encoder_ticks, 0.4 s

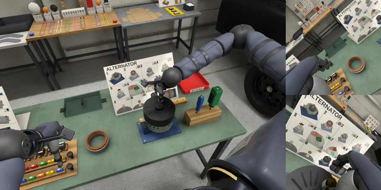R joints 93 22 -106 106 53 -88 112, 535 -63 212, 0 0 -100, 92 -39 0, 41, tips 19 19 125, 23 75 125, 6 75 125, -10 41 66, -22 39 60. L joints 102 92 -95 116 90 -60 5, 460 401 322, 0 0 -100, -94 34 0, 96, tips 15 12 123, 21 -106 124, 4 -106 125, -13 -107 122, -28 -104 102. Torso joints 839. Base. Camera 91 309 804, 59 -37 -71, -56 -82 -4
3103,2302,842,3259,2652,1049,3327,41,19,19,125,23,75,125,6,75,125,-10,41,66,-22,39,60,3212,3097,970,3366,3073,1364,2102,96,15,12,123,21,-106,124,4,-106,125,-13,-107,122,-28,-104,102,839,0,0,2048

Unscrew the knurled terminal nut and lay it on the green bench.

3103,2309,840,3269,2650,1046,3329,43,13,17,125,23,75,125,6,75,125,-10,41,66,-21,39,60,3212,3098,970,3367,3073,1364,2102,96,15,12,123,21,-106,124,4,-106,125,-13,-107,122,-28,-104,102,839,0,0,2048
